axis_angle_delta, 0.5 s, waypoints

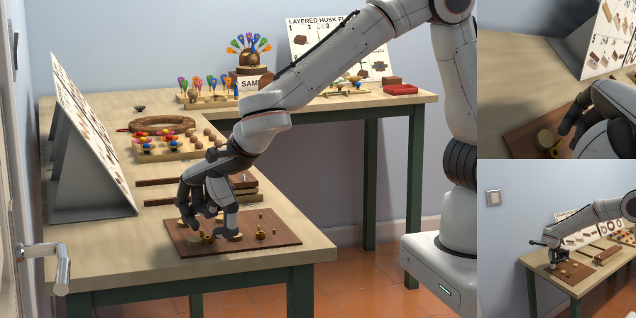R 625 -31 19, 2 -2 -100, 50 -87 2, 26, tips 23 33 154, 24 100 156, 9 61 105, -14 58 94, -30 55 85. Base. Camera 905 1393 562, -23 -94 -26, -97 24 -3

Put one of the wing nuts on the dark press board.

position: -0.1 0.1 2.5; gripper: 2.7; thumb: 0.0 0.0 0.0; index: 0.0 0.0 0.0; middle: 0.0 0.0 0.0; ring: 0.0 0.0 0.0; little: 0.0 0.0 0.0
base: 0.0 0.0 0.0
